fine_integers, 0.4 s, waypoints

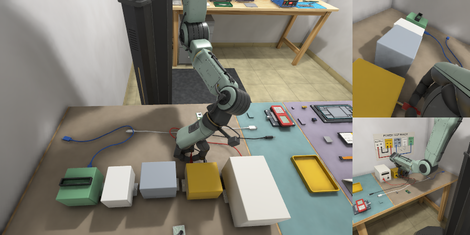R 368 -416 25, 21 -10 -97, -85 -51 -13, 0, tips 23 43 129, 24 67 131, 8 54 75, -14 52 67. Base. Camera 453 -672 564, -33 56 -76, 84 54 3
36784,-41609,2496,-26901,15494,-3576,0,2260,4332,12901,2448,6688,13138,811,5394,7538,-1355,5154,6714,0,0,0

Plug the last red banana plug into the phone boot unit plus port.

37081,-41752,2626,-26901,15497,-3572,49,2401,5050,12587,2571,5952,12723,809,5401,7580,-1356,5157,6705,-5,23,0
